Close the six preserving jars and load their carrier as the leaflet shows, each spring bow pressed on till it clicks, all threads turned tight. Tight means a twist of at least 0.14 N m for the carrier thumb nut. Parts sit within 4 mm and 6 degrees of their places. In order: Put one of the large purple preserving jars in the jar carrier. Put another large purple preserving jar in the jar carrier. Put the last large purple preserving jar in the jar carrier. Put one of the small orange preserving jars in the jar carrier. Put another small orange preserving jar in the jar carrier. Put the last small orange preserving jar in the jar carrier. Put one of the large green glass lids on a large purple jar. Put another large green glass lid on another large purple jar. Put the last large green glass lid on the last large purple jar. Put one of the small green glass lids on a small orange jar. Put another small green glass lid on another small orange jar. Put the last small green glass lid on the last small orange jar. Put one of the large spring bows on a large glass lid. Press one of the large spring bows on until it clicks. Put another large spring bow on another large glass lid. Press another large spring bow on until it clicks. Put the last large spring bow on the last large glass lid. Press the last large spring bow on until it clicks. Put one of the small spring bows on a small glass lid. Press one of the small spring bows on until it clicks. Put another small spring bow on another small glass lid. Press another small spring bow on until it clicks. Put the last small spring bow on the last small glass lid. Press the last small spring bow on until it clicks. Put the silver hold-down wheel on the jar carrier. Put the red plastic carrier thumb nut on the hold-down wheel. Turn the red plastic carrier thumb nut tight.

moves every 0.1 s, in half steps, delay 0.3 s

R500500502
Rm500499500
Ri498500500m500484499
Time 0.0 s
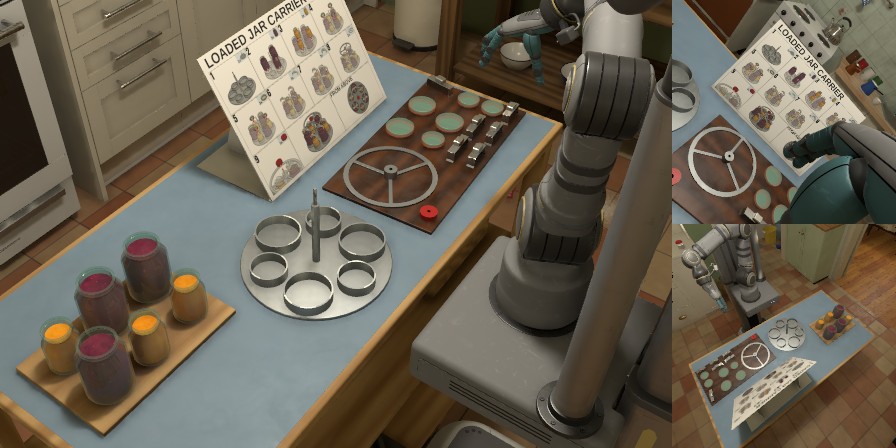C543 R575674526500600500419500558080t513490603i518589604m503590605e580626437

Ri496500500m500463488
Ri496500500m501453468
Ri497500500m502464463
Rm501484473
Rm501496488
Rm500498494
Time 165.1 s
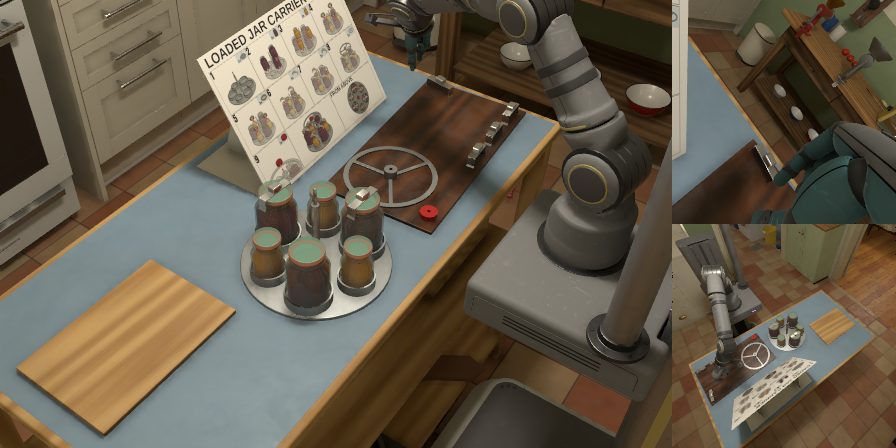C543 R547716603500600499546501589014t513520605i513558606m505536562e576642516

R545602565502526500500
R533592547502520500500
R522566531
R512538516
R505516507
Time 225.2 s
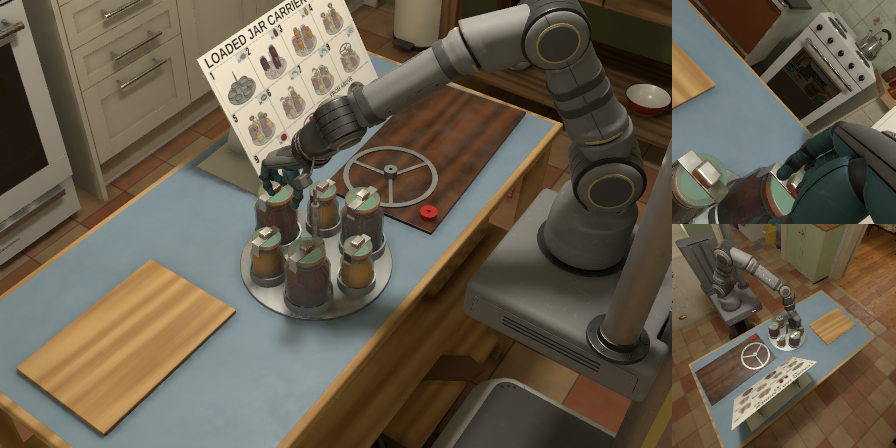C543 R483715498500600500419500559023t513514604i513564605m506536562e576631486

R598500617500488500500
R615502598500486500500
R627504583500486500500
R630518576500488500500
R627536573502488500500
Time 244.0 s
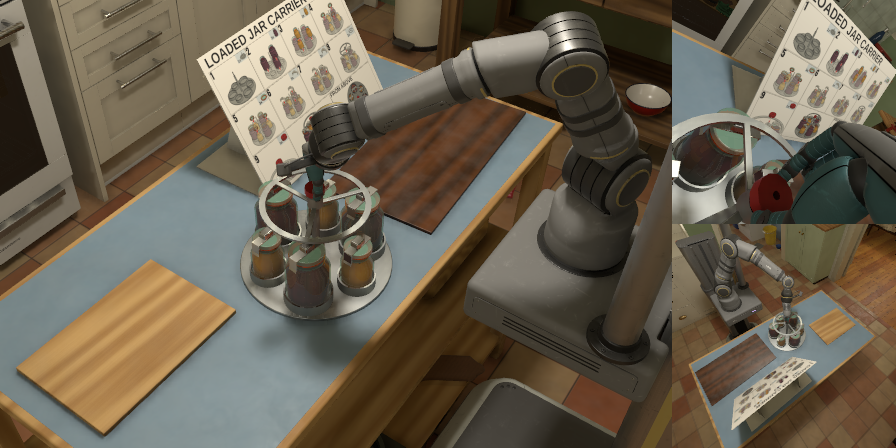C543 R496710495499600499488501599016t514519604i513558605m505538553e577632469

R500502500500634498500
R500502500500598498500
hold
hold
R502500500498508500500
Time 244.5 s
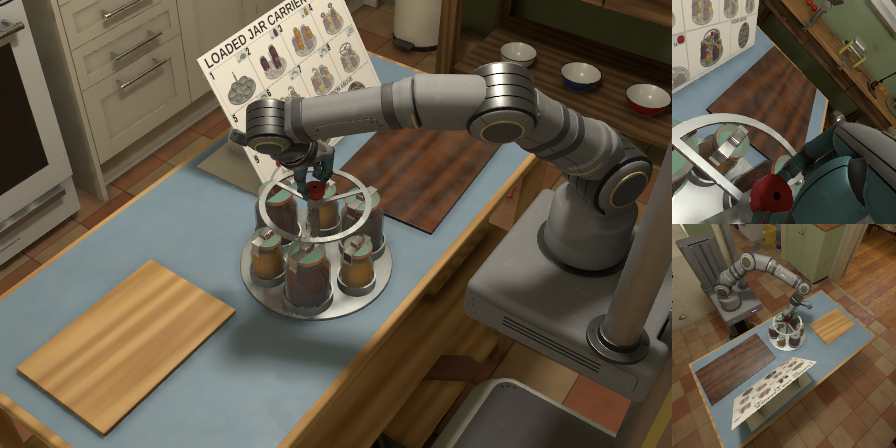C543 R496710495499600500572500569016t513519604i513558605m505538553e558648466

hold
hold
R500500502
hold
hold
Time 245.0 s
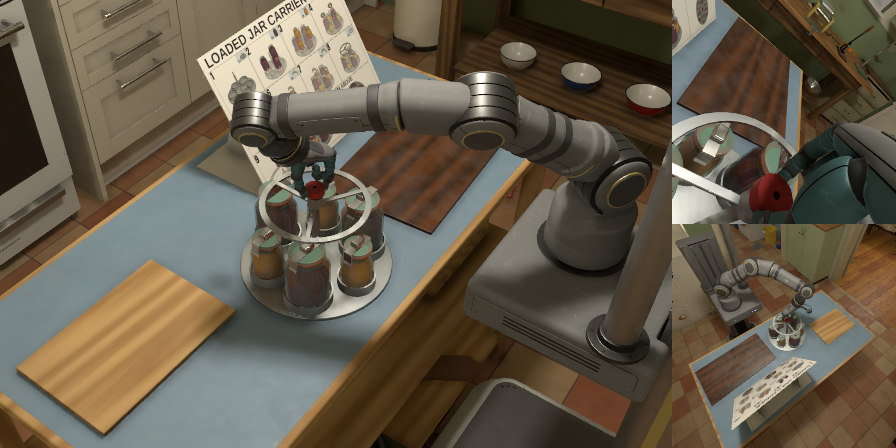C543 R496710495500600500582500557016t513519604i513558605m505538553e553653469

hold
R500500502500498500500t501508498i501492498
Rt501500500i500499500
R500500502500496500500t500499500i500501500
R500500502500494500500t500498500i500501500
R500500502500484500500t500498500i500502500
R500500502500470500500t500497500i500502500
R502500502500436500500t500496500i500506500m500499503
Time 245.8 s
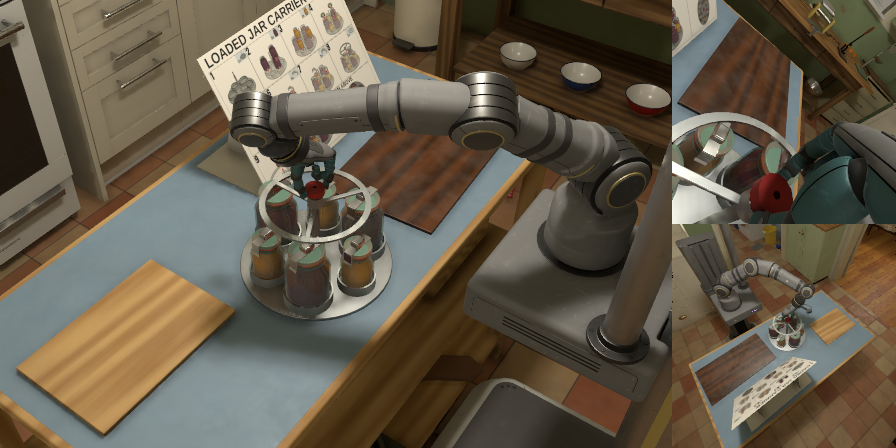C543 R496710495500600500582500557018t514518604i513559605m505538553e553653469

R502500502500402500500i500505500m500500505
R502498502500376500500t499497500m500500505
R502498502500362500500i500501500m500500505
R502498502500358500500m500500504
R502500500500358500500m500499504
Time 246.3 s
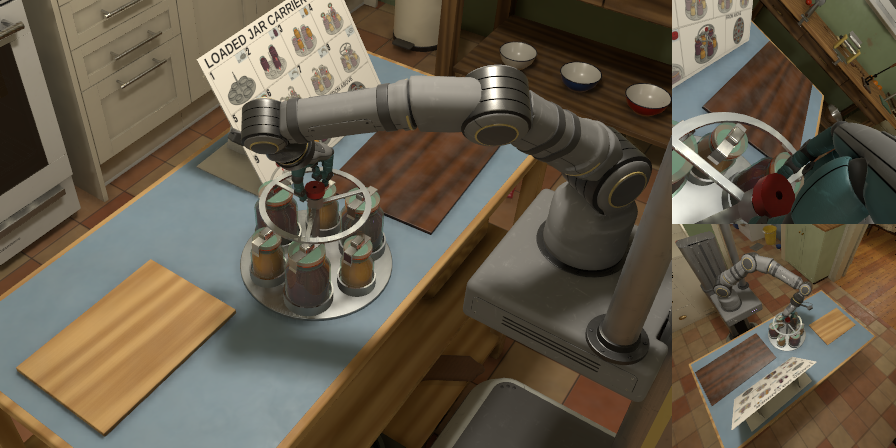C543 R496711495500600500563500577024t513514604i513565605m505537555e558648466

R500500498500358500500
R500500498500358500500
R500500498498358502500
R502500500498360502500
R502500500498376502500
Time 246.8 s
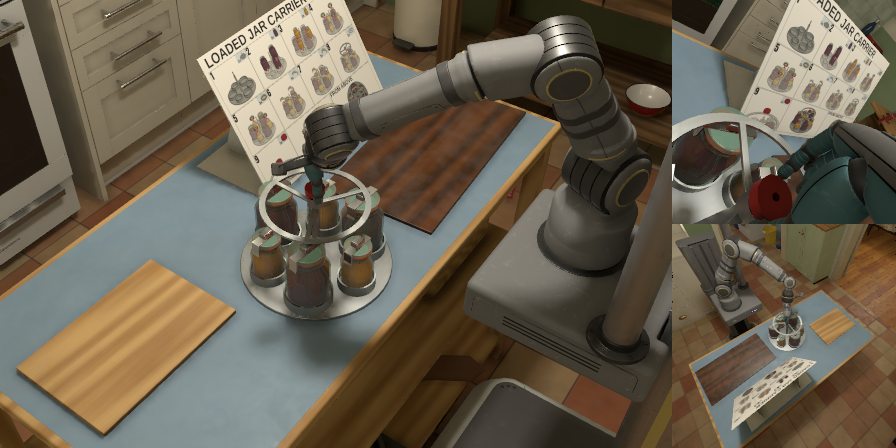C543 R496710496501600500475500597026t513512604i513566605m505536562e577632469

R500498502500394502500
R499496504502410502500e516494543
R499496506502416502500
R499496506502416502500
R497498504500414502500e491506549
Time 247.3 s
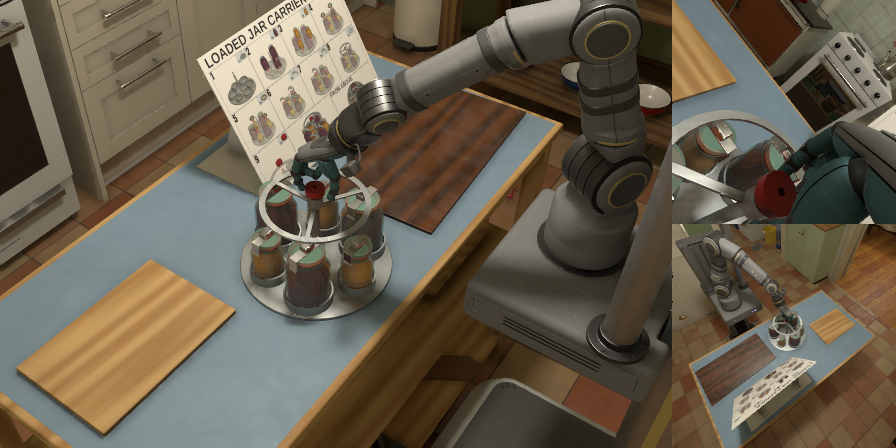C543 R496711495501600499409502541026t513512604i513566605m505536562e589626480

R498498502498408502500
R497496504498392502500
R498494502497376504500
R498496502497362504500
R498498502498358502500
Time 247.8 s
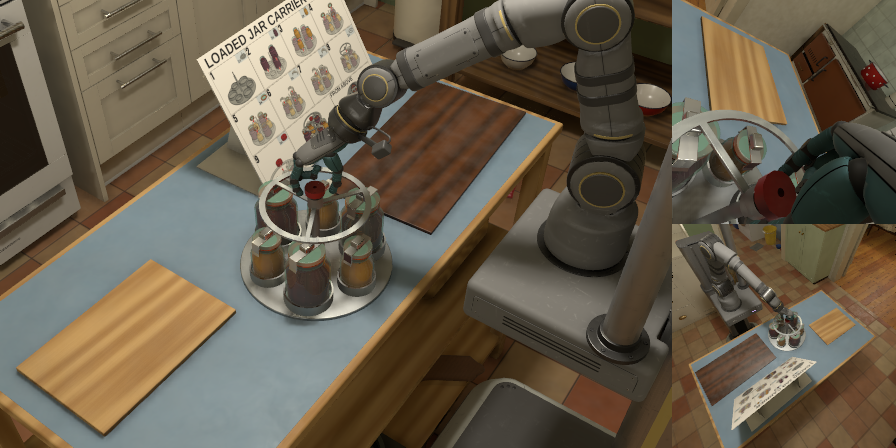C543 R496711495502600501401502485026t513512604i513566605m505536562e589626489

R499500504498356502500
R501500504498358500500
R501500504498358500500
R501500504500358500500
R502500502500358500500
